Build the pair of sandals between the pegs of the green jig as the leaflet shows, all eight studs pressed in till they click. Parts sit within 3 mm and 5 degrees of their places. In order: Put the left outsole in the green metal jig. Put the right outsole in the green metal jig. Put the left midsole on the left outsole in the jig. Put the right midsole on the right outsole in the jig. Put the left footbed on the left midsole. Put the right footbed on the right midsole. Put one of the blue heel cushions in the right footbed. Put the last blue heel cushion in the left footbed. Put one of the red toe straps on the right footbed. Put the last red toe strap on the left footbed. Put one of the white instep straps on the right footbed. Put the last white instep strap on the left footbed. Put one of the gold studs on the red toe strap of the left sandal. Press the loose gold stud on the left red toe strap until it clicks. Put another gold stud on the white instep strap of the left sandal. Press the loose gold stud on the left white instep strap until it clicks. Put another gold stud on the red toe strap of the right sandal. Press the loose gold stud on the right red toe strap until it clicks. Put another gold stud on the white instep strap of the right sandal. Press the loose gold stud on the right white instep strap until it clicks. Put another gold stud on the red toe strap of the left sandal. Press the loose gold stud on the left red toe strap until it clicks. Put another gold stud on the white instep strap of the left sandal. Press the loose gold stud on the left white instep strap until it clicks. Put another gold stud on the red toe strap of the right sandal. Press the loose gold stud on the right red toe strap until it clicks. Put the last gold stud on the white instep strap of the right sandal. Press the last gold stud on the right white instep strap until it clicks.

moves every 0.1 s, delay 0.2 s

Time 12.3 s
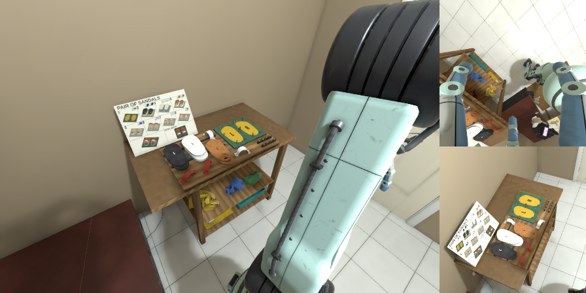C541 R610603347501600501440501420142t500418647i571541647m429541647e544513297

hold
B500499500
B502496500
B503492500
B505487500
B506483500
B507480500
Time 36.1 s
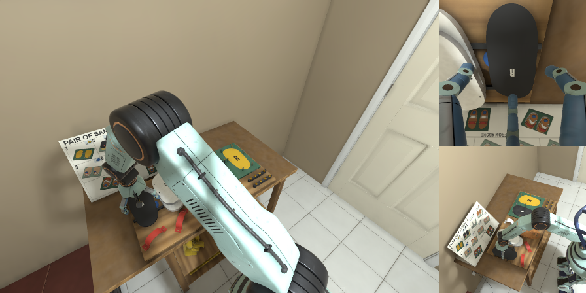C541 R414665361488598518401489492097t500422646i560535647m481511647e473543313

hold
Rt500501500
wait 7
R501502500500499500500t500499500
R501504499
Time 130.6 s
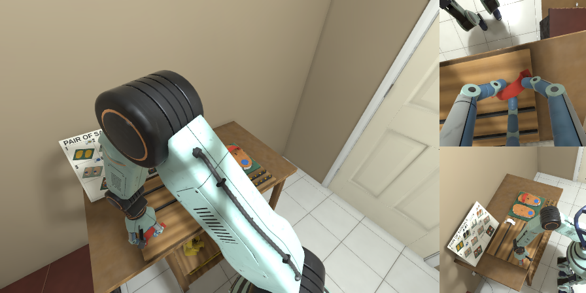C541 R436664324499600501401499513032t500479646i523513647m480512647e479531302

hold
hold
hold
R507500512500501500500
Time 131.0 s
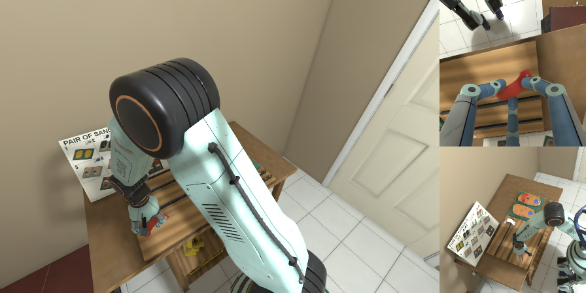C541 R439659329500600501401500515032t500478646i523513647m480512647e485527301

R514500526500502500500
R519500536500504500500
R523500543500504500500
R526500547500504500500
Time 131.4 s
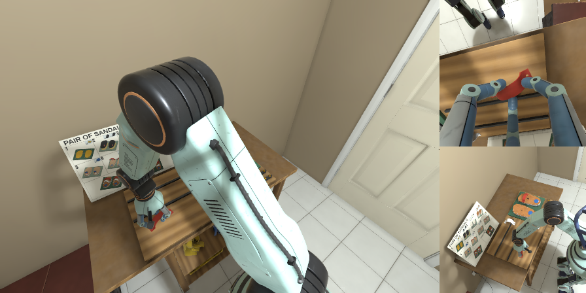C541 R442659336500600500402500517032t500478646i523513647m480512647e486528304

R525500547500504500500
R525500546501504500500
R525500546501505499500
R525500547501505499500
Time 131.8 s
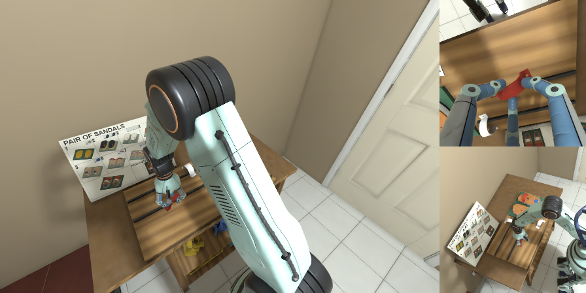C541 R455659359500600500403500524032t500478646i523513647m480512647e491530315

R525500547501504500500
R526500547500504500500
R525500546500504499500
R525500546501504499500
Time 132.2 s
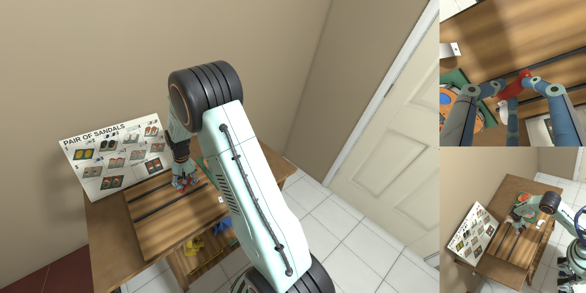C541 R465659378500600500405500530032t500478646i523513647m480512647e495534323

R525500547501504500500
R525500546501504500500
R525501546501505500500
R525501546501505500500
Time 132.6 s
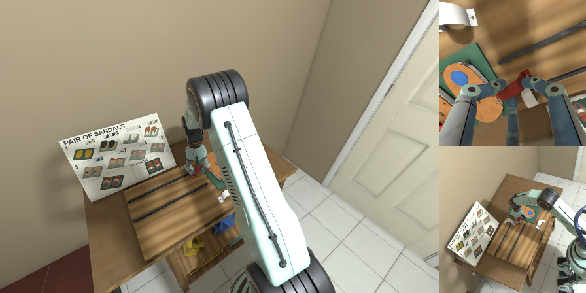C541 R476658398500600500407500536032t500478646i523513647m480512647e499540333

R524502544500504499500
R518504534500503499500
R512506524501502500500
R506504511
